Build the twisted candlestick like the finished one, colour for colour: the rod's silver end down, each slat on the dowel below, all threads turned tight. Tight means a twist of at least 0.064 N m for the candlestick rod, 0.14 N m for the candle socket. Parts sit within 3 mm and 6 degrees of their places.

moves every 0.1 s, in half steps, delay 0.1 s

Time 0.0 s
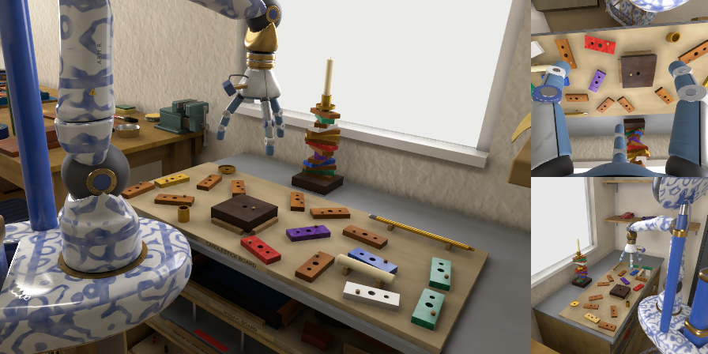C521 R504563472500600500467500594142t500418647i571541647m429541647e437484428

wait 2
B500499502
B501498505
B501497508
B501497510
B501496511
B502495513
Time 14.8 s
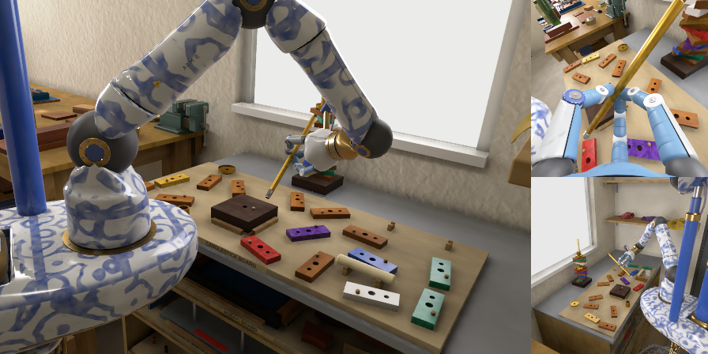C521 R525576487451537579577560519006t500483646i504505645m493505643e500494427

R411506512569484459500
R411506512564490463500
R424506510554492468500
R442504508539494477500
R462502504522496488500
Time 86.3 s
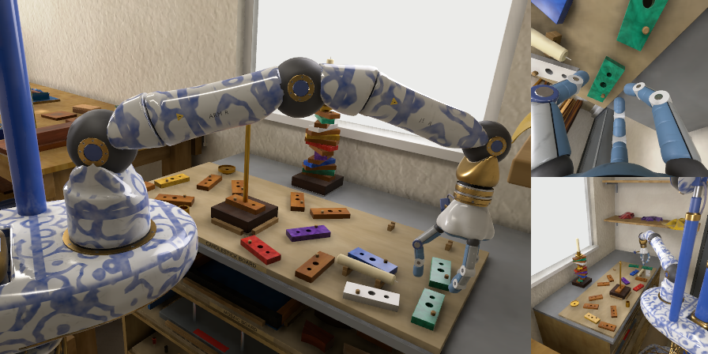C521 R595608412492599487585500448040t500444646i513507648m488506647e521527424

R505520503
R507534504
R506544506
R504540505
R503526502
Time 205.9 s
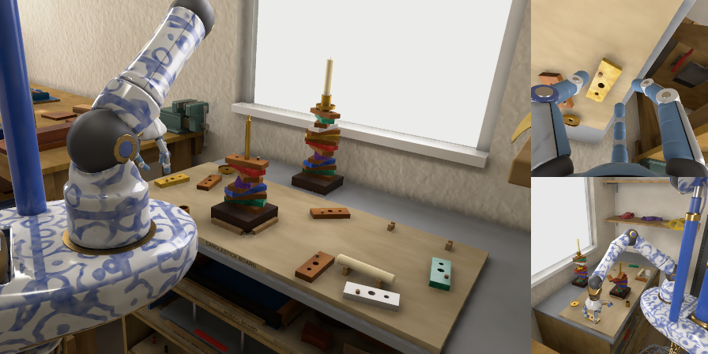C521 R430607545511599511430500572058t500444646i523513650m477514650e467503483

R500502500i489494497m511494497
R500510500i491495498m508495498
R499520497
R499534497
R500544500
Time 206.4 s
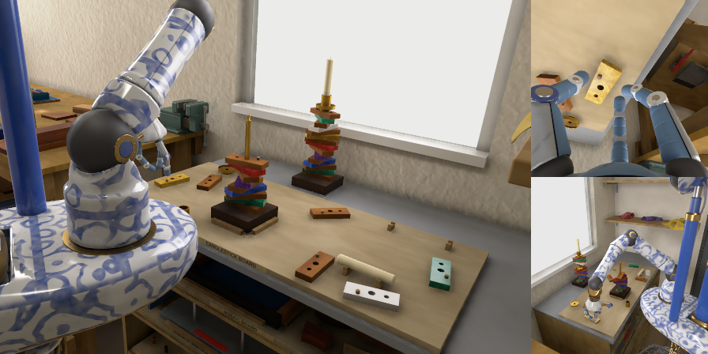C521 R430609544511599511430500572037t500444646i510506647m490506647e467504484

R501540498
R498528499
R501512498
hold
R500500500
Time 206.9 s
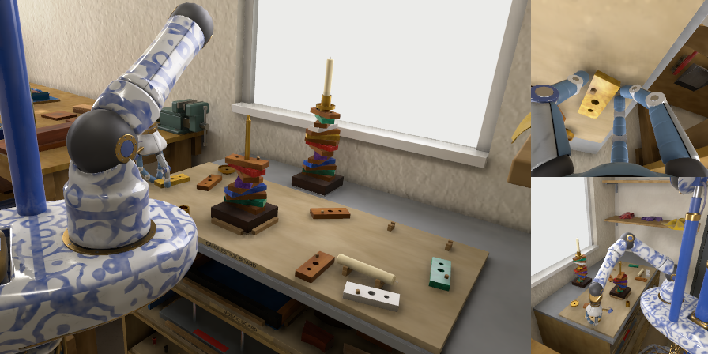C521 R430618544511599511430500572035t500444646i508505647m491505647e466508487

hold
Rt500513500i498499500m502499500
Rt500519501
Rt500519500
Rt500518499
Rt500520497i499495498m502496498
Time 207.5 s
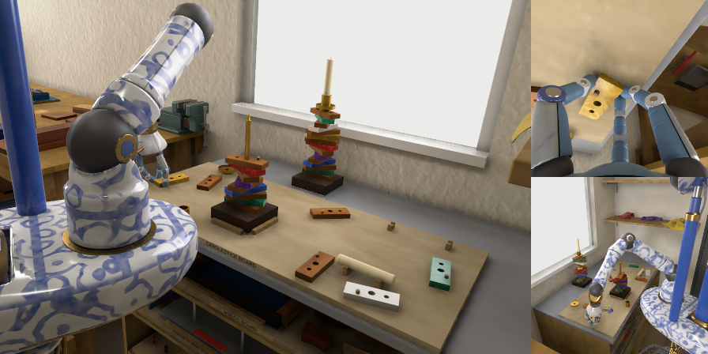C521 R430618544511599511430500572027t500456648i507507648m492506648e466508487

Rt500519497i499491497m503493497
Ri499486495m504488495
Ri496484494m504484494
Ri494483492m506483492
hold
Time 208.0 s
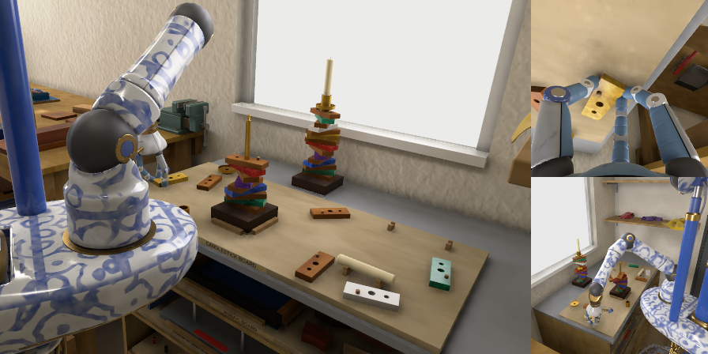C521 R430617544511599511430500572026t500459648i508508647m493507647e466508487

hold
hold
R501488498
R504472498
R512448489501504498500
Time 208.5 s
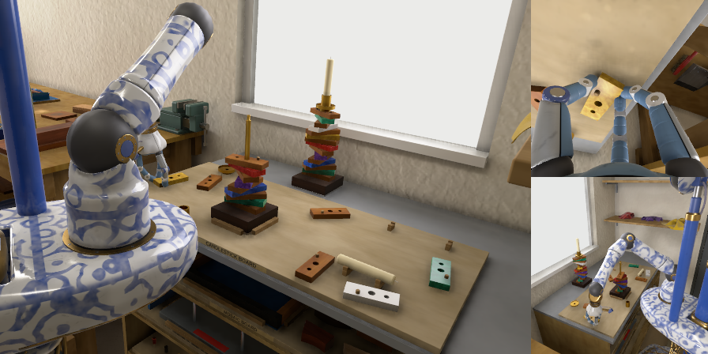C521 R430617544511599511430500572025t500457649i507505646m493505646e466507487

R525426480501508498500e517456456
R542414465500512500500
R558412452498518499500
R564412446498522499500
R564412446498526499500
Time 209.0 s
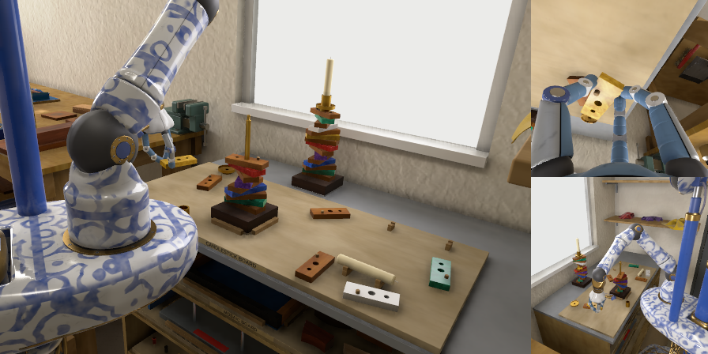C521 R439598537513599510437500577025t500457649i507505646m493505646e471494473

R566410445497528498500
R564412446497528498500e489450414
R564412446497528498500e482454414
R566410445498530496500e468458417
R565410447498530496500
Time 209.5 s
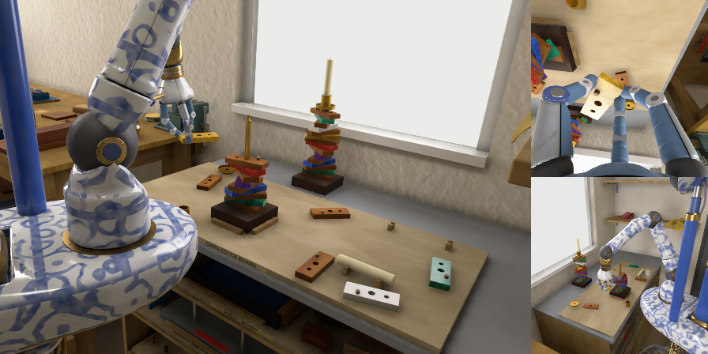C521 R458572521516599505460502592025t500457649i507505646m493505646e467477444

R565412447497530498500
R566410445497530498500
R566410445497530498500
R565410444497526498500
R564412446497524498500
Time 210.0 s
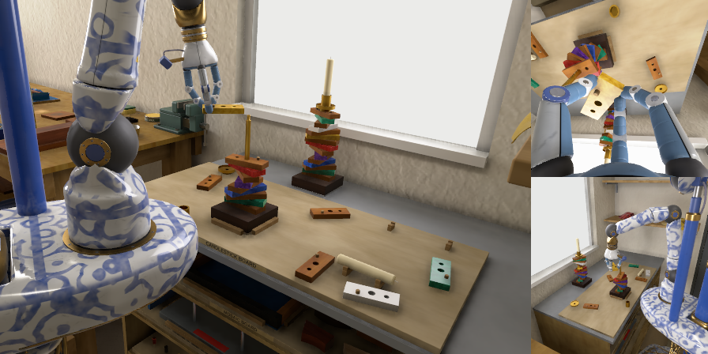C521 R475548507519598499486503599025t500457649i507505646m493505646e444470430

R556420450497520498500
R549432458498516499500
R540450468498512499500
R522470481
R511486490498502499500
